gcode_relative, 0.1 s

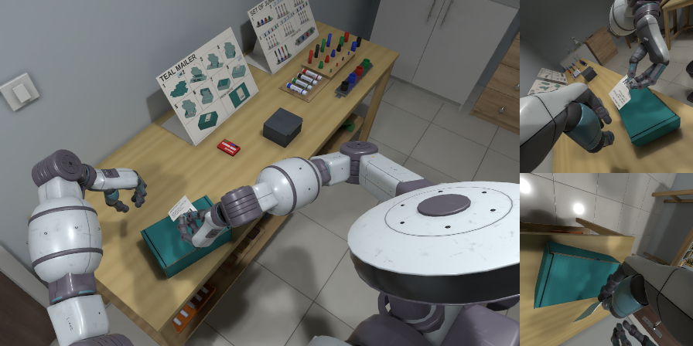R 676 28 952, 92 -6 -39, -24 71 -67, 0, tips 20 55 151, 33 62 154, 9 70 156. L 816 118 982, 0 0 -100, 17 99 0, 16, tips 21 -40 153, 30 -76 154, 6 -76 155. Base. Camera 141 341 1920, 40 -47 -79, -74 -67 2

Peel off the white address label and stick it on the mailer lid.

T1 G91 G1 X-1.2 Y-0.2 Z-0.5 A4.9 B-0.2 C-0.8 S0.0
T2 G91 G1 X0.0 Y0.0 Z0.0 A0.0 B0.0 C0.0 S16.0
